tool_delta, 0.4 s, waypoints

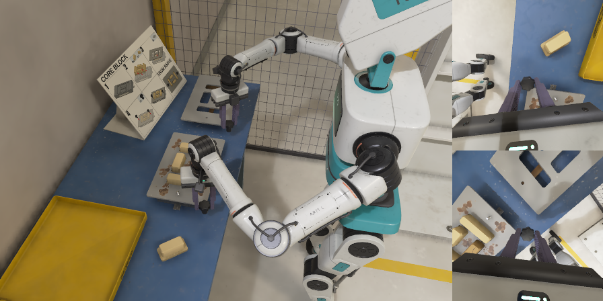R 13 1018 1107, -2 100 0, 90 1 44, 37. L -67 1019 725, -1 100 0, -100 -1 -9, 37. Base. Camera 1942, 0 73 69, 100 0 0

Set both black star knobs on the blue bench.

R497519552499499575490 L514486552501500532463 B500500500
